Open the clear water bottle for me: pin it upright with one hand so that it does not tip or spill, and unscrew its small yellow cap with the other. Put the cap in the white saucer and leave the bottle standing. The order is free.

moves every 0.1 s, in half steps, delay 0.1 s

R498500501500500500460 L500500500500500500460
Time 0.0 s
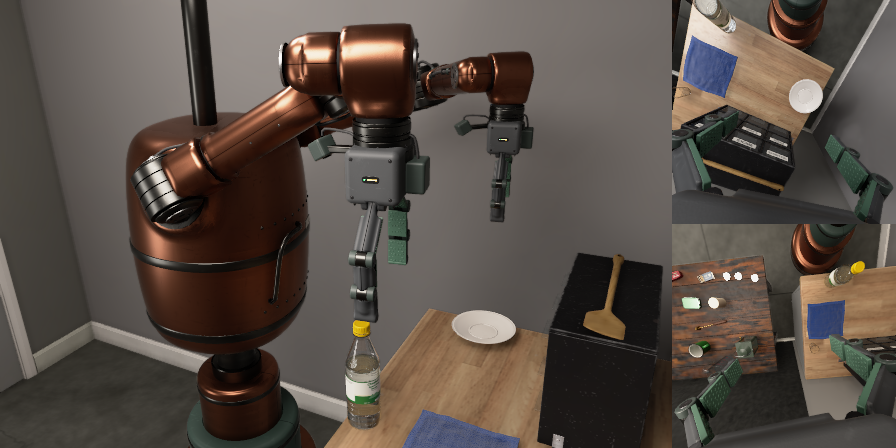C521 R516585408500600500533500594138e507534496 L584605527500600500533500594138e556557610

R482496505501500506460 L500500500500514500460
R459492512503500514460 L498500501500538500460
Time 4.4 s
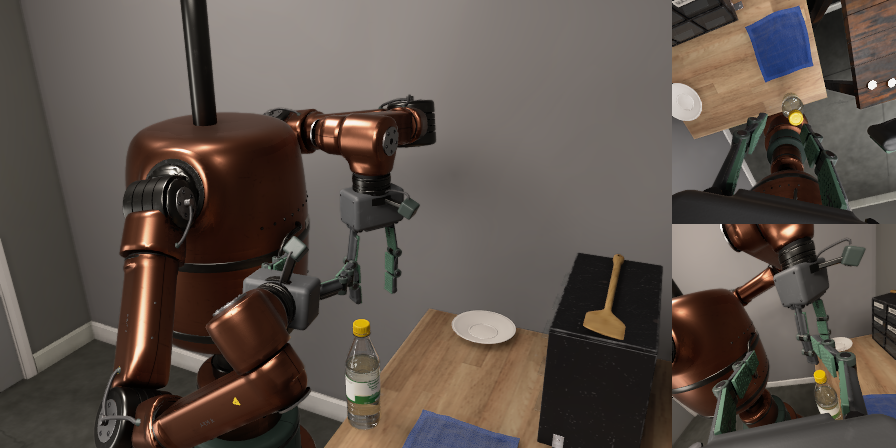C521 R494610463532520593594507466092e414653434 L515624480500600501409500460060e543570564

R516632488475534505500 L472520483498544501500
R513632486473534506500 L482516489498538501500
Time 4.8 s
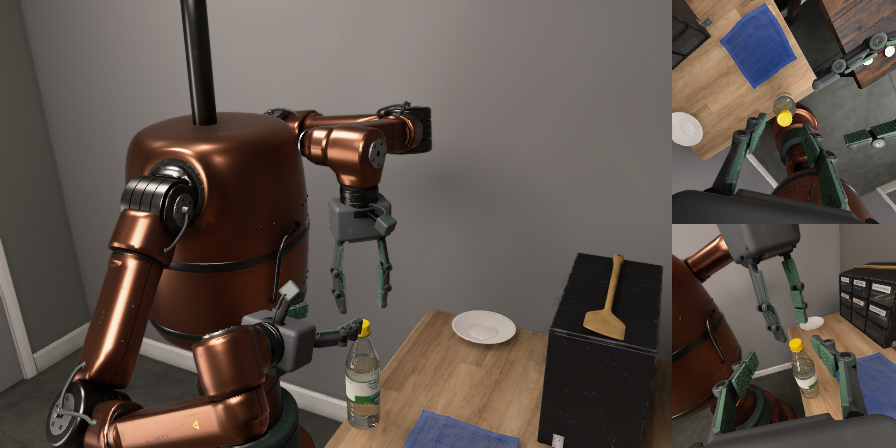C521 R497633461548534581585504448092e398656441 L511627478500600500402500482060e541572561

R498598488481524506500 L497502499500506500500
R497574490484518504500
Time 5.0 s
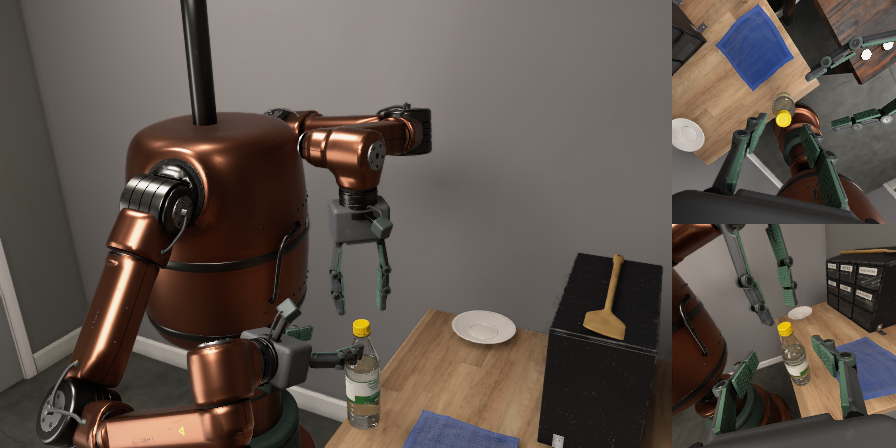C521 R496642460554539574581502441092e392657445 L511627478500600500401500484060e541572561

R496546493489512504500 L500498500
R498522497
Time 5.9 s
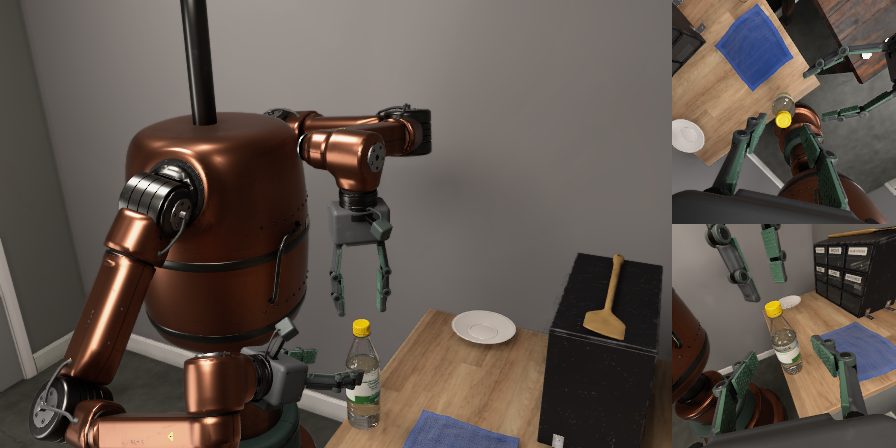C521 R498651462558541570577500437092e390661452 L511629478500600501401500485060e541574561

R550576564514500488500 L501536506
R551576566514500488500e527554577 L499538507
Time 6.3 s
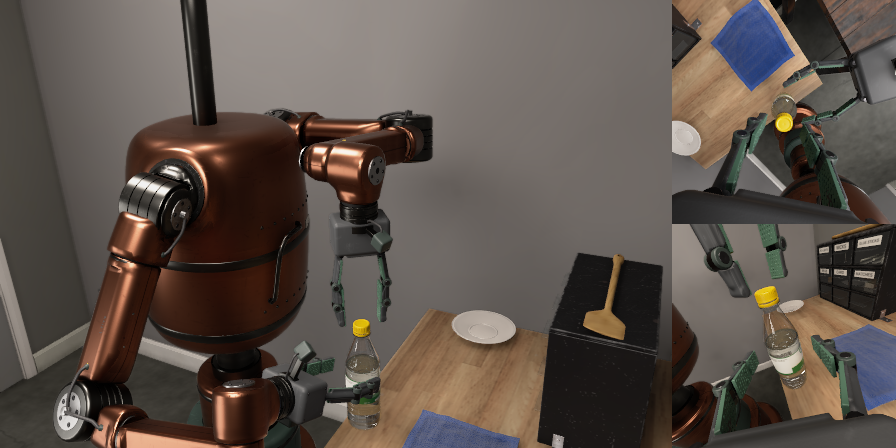C521 R506664472560531574577500437092e394670464 L511635478500600501401500485060e542577562

R525540536506500494500 L499520503
R518528524505500497500 L499514503
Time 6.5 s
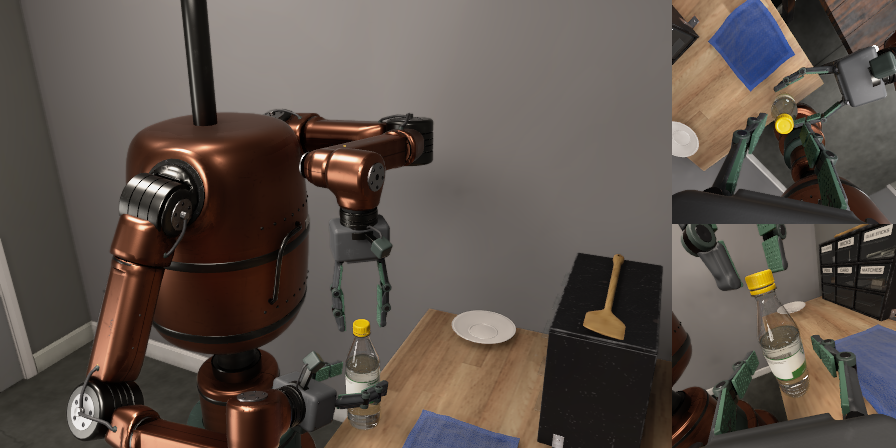C521 R509669477561528575578500437092e395673468 L511637479500600501401500485060e542578562

R510516513
hold
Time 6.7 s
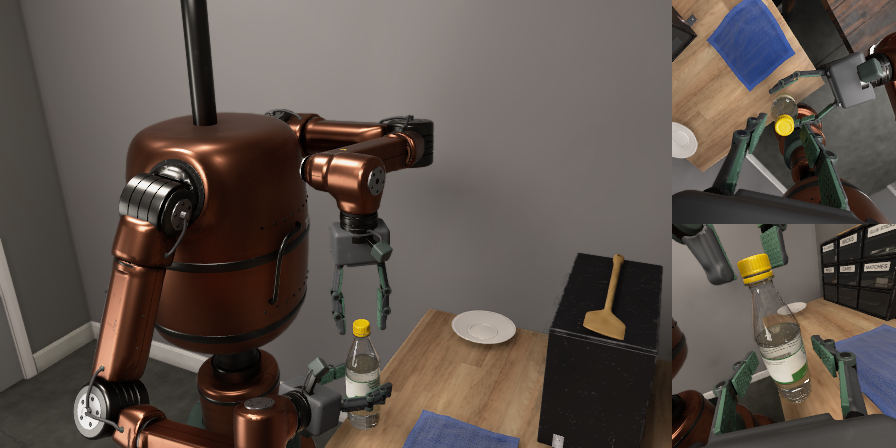C521 R511671478561526575578500437092e396673469 L511638479500600501401500485060e543579562

R501502502
L500500500
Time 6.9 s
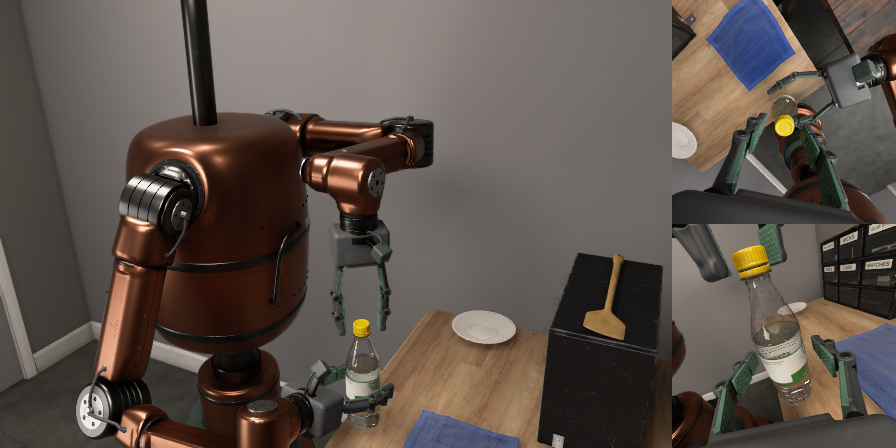C521 R511672479561526575578500437092e396673469 L511638479500600501401500485060e543579562

hold
R499498503500500500462 L501500502500500500460
R497498502 L499500503
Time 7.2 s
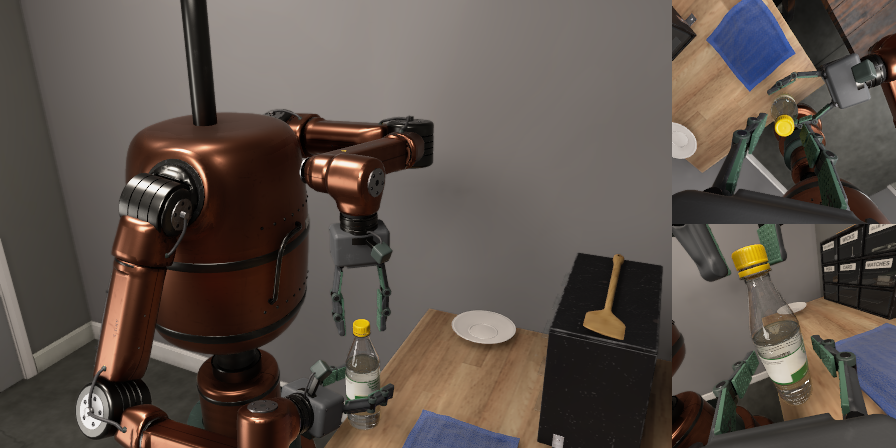C521 R511672479561526575578500437092e396673469 L511638479500600501401500485060e543579562

R495498503 L496498505
hold
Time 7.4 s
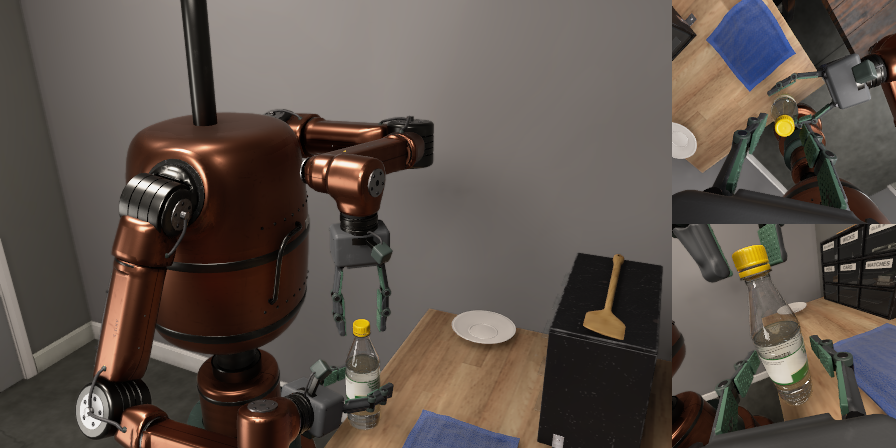C521 R511672479561526575578500437081e396673469 L511638479500600501401500485053e543579562

hold
hold
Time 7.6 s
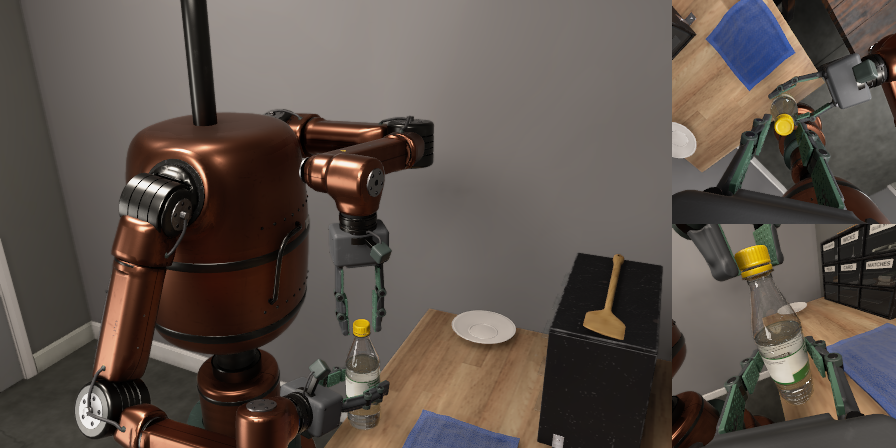C521 R511672479561526575578500437064e396673470 L511638479500600501401500485036e543579562

hold
hold
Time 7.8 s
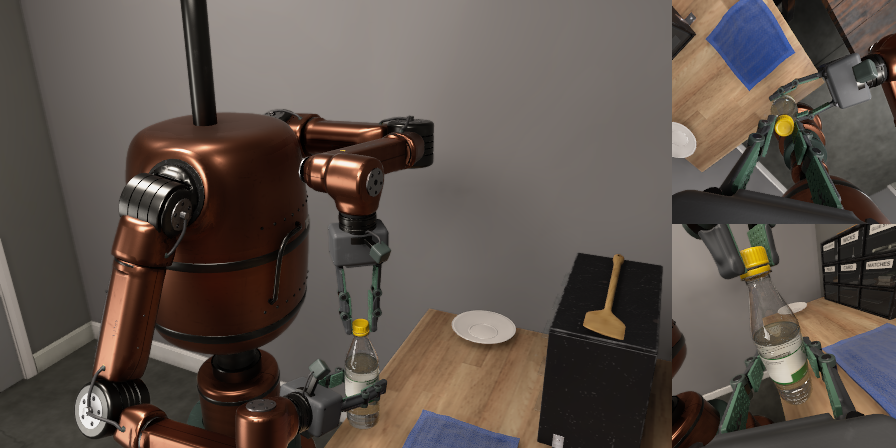C521 R511672479561526575578500437060e396673469 L511638479500600501401500485031e543579563

R499500503500500500493 L500500500500480500500
L501500502500456500500
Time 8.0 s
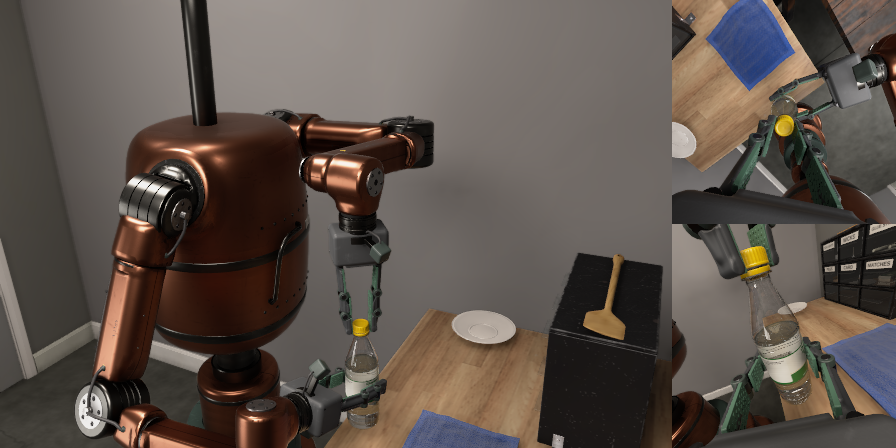C521 R511672479561526575578500437059e396673469 L511638479500600501401500485030e543579562

L501500502499418498500
L501500502499386498500e501492502
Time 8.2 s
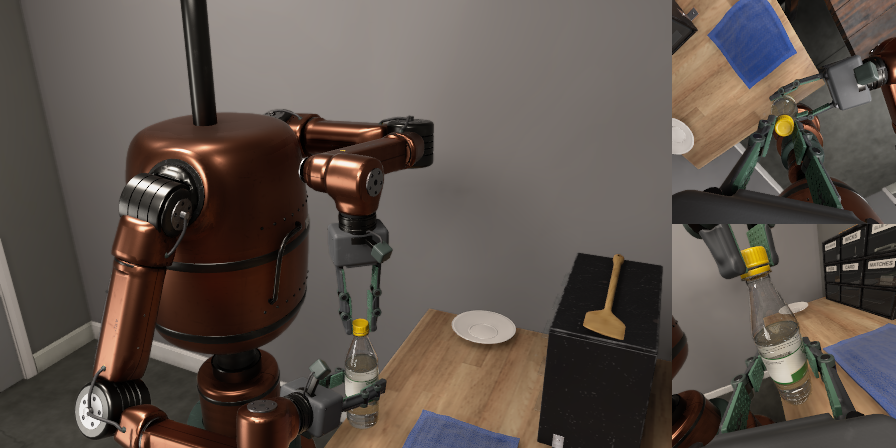C521 R510672479559526576579501439059e396673468 L510638479500600501404500472030e543579563

L501500502499368498500
L502500499499362498500
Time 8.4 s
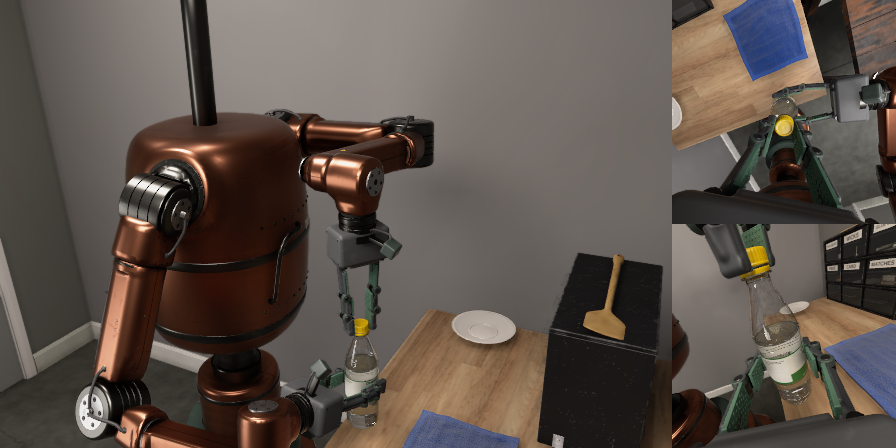C521 R510672479560526576578501438059e396673469 L510638479500600500419500442030e543578563

L502500499500362500500
L502500499500364500500e499488498
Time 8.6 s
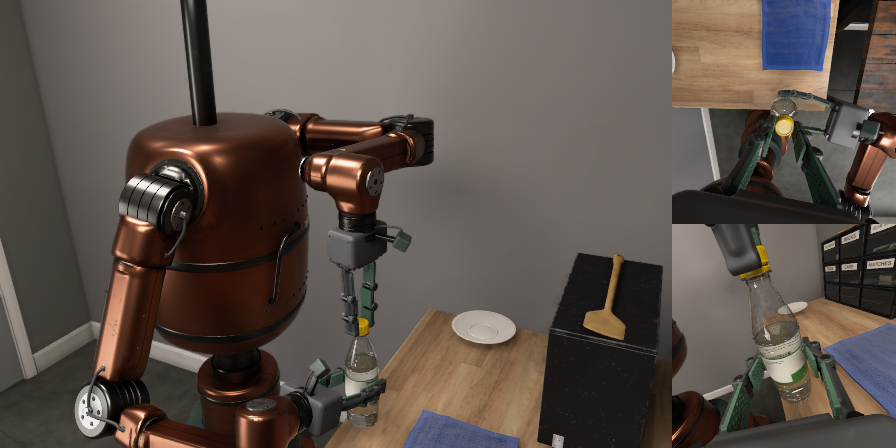C521 R511672479561526575578501437059e396673470 L510638479499600500458500409030e543578563

Re500500504 L503500501501364497500
L501500502501364497500
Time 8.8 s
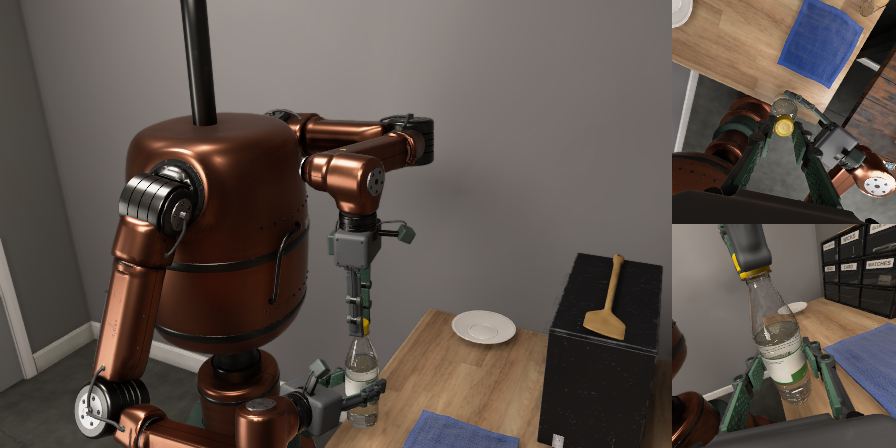C521 R511672479561526575578501437059e396674469 L510638479499600500487500401030e543577563

L501500502501364497500
L501500502502364499500
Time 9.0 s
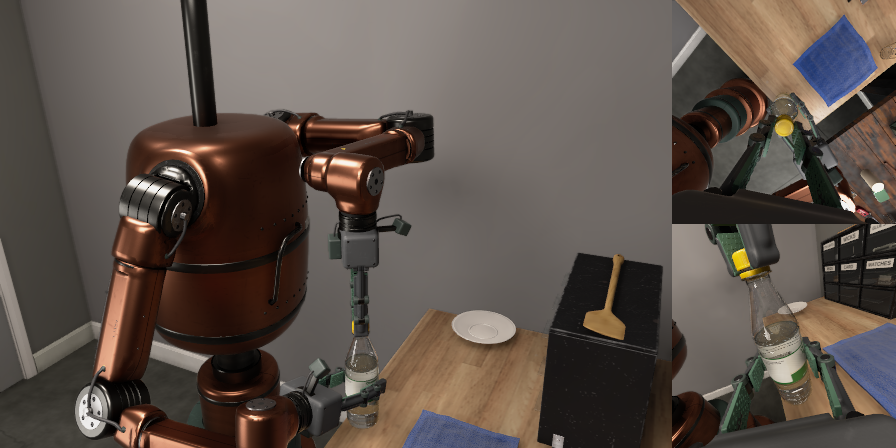C521 R511672479561526575578501437059e396673470 L510638479499600500526500404030e543575563

L502500503502364499500
L502500503502364499500
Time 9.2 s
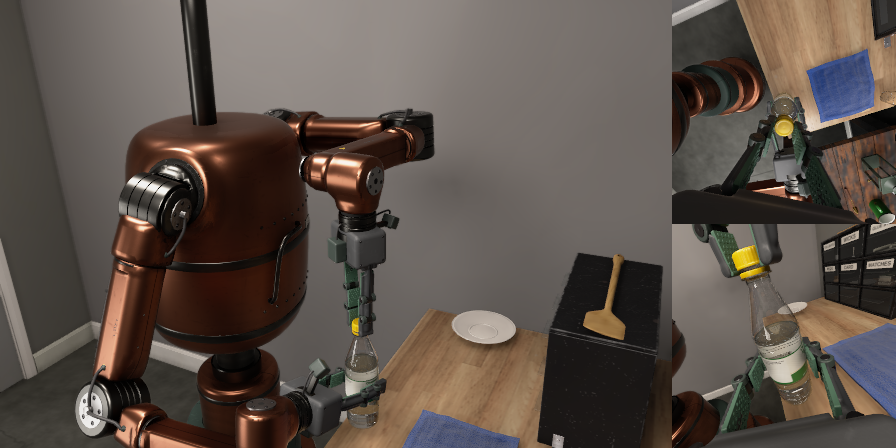C521 R511672479561526575578500437059e396673470 L510638479499600499562500422030e543575563

L502500503502364499500
L502500503502364499500e495480496
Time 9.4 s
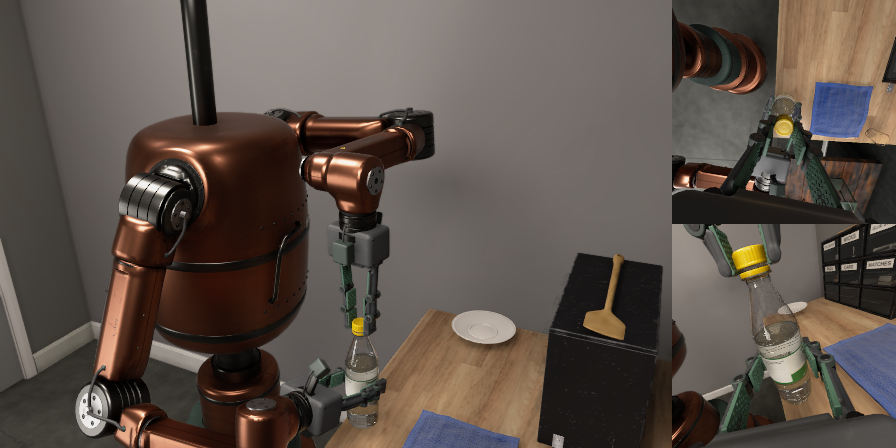C521 R511672479561526575578500437059e396673470 L510638479500600499588500452030e543574564

L499500503503364501500
L499500503503364501500
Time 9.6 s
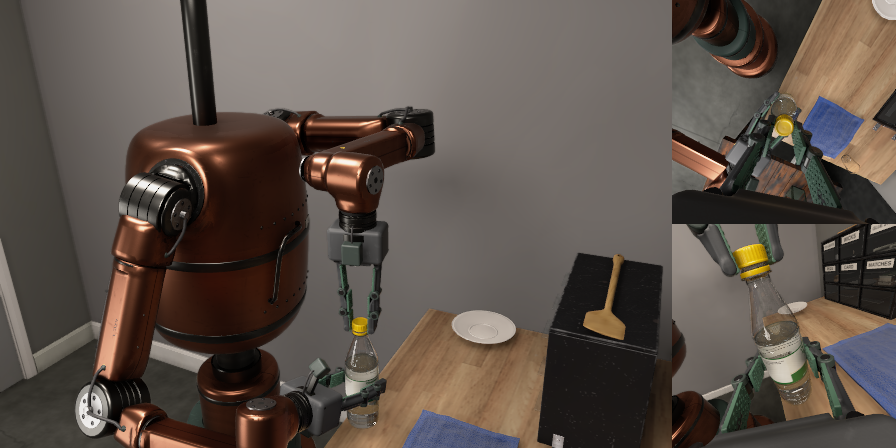C521 R511672479561526575578500437059e396673470 L511638479500600499600500490030e543573564

L499500503503364501500
L500500504503364501500
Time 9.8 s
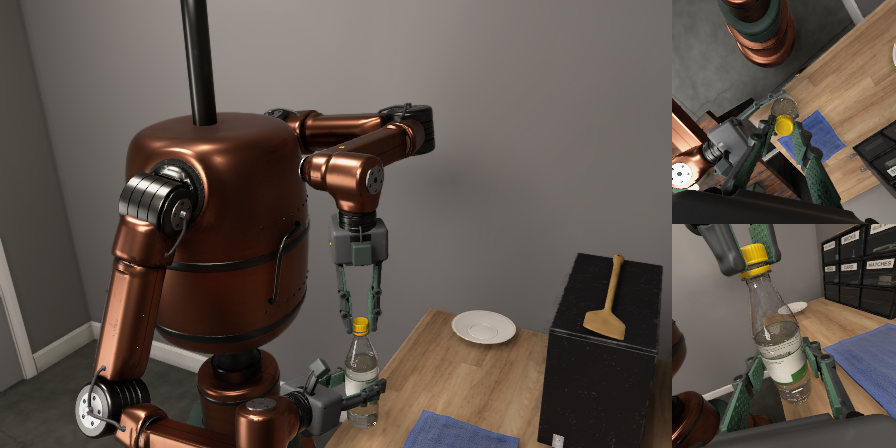C521 R511672479561526575578500437059e396673470 L511638479500600499595500530030e543571564

L498500504504364502500
L498500504502364503500e496478500
